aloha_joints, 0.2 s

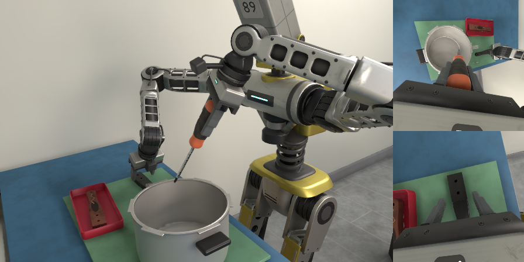R joints 96 42 -122 109 -107 90 157, 405 -289 55, 2 -50 -86, -100 -4 1, 65. L joints 126 56 -92 113 -63 79 42, 402 146 369, 28 -38 -88, -37 -89 27, 35. Torso joints 456. Base. Camera 766 728 611, -47 -81 -35, -86 52 -3
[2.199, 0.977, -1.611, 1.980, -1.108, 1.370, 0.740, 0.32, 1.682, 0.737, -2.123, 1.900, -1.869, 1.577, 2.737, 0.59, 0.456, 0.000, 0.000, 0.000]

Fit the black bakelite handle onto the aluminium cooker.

[2.199, 0.978, -1.611, 1.980, -1.107, 1.370, 0.739, 0.23, 1.650, 0.731, -2.133, 1.880, -1.896, 1.552, 2.742, 0.59, 0.456, 0.000, 0.000, 0.000]
